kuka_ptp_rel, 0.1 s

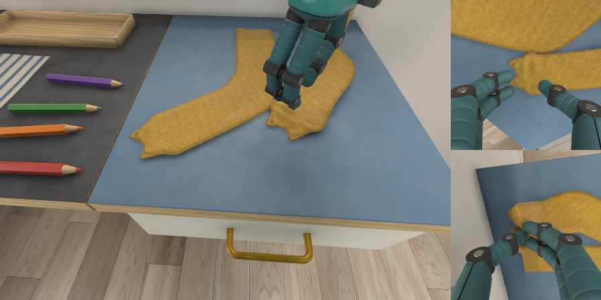R joints 71 64 -59 79 79 -83 -128, 558 -359 897, 11 -4 -99, -91 39 -12, 0, tips 0 -7 146, 12 5 147, -12 5 147. L joints 91 -1 -77 67 -102 85 24, 372 -180 845, 1 1 -100, 46 -89 -1, 31, tips 0 25 145, 12 -23 147, -12 -23 147. Torso joints 477. Base. Head -17 54. Camera 178 -22 1021, 56 -17 -81, -30 -96 0

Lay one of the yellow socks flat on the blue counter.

L: PTP_REL {A1 -0.44, A2 -1.22, A3 -0.59, A4 -2.00, A5 -0.46, A6 -0.82, A7 0.39}
